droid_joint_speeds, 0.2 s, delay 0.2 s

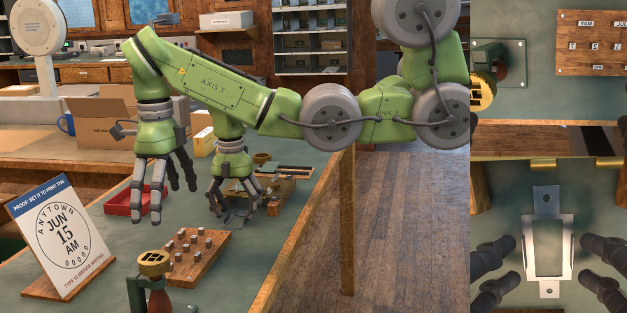R joints -24 -6 51 63 128 137 -28, 474 -27 30, 0 0 -100, -100 -1 0, 54, tips 18 -35 146, 18 35 146, -18 35 146, -18 -35 146. L joints 12 -16 94 41 75 -165 153, 483 285 185, 0 0 -100, 0 -100 0, 126, tips 18 74 147, 18 -74 147, -18 -74 147, -18 74 147. Torso joints 801. Base. Camera 54 1066 535, 34 -89 -30, -94 -33 -7

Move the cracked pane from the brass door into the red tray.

[0.00, 0.00, 0.03, -0.01, -0.03, 0.04, -0.03, 0.55, 0.000, 0.000, 0.000, 0.000, 0.000, 0.000, 0.000, 0.000, 0.000, 0.000, 0.000, 0.000, 0.00, 0.00, 0.00, 0.00, 0.00, 0.00, 0.00, 0.00, 0.000, 0.000, 0.000, 0.000, 0.000, 0.000, 0.000, 0.000, 0.000, 0.000, 0.000, 0.000, 0.000, 0.000, 0.000, 0.00]
